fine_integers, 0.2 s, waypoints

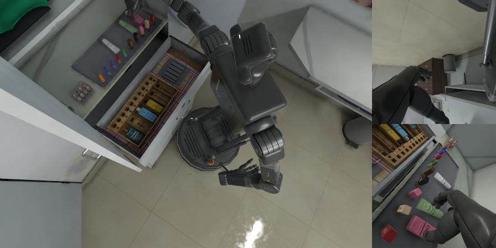R 249 -767 834, -7 -26 -96, 85 49 -20, 62, tips 15 8 124, 24 85 125, 7 85 125, -10 40 66, -22 39 59. L -105 310 546, -92 -21 34, 40 -46 79, 96, tips 15 12 123, 21 -106 124, 4 -106 125, -13 -107 122, -28 -104 102. Base. Camera 429 233 1815, -18 -24 -95, -92 39 7
24891,-76691,83407,14954,26540,-4080,6208,1507,796,12441,2406,8496,12518,657,8511,12531,-969,4042,6586,-2153,3920,5946,-10541,30954,54626,13024,-5324,-16309,9600,1509,1199,12309,2108,-10570,12422,399,-10625,12528,-1253,-10686,12156,-2815,-10441,10220,0,0,0

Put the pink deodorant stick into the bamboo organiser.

24033,-79651,82023,15008,26421,-4385,6201,1514,778,12440,2404,8568,12518,654,8576,12532,-969,4037,6571,-2137,3921,5972,-10533,30969,54617,13017,-5334,-16306,9600,1509,1199,12309,2108,-10570,12422,399,-10625,12528,-1253,-10686,12156,-2815,-10441,10220,0,0,-1
